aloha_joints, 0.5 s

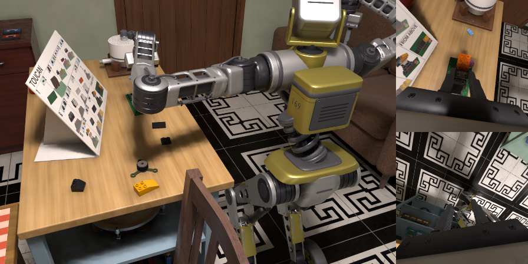R joints 122 78 -82 128 -58 115 -72, 269 -300 1026, 0 0 -100, -76 -65 0, 42. L joints 78 110 -69 121 -93 62 19, 375 473 942, 58 4 -81, 7 -100 -1, 31. Torso joints 301. Base. Camera -806 643 1509, 77 -27 -57, -31 -95 2
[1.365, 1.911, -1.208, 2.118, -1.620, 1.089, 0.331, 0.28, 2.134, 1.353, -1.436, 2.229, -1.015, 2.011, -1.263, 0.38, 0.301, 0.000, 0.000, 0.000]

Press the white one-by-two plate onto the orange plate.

[1.355, 1.906, -1.204, 2.112, -1.608, 1.098, 0.330, 0.17, 2.134, 1.353, -1.436, 2.228, -1.014, 2.012, -1.263, 0.38, 0.301, 0.000, 0.000, 0.000]
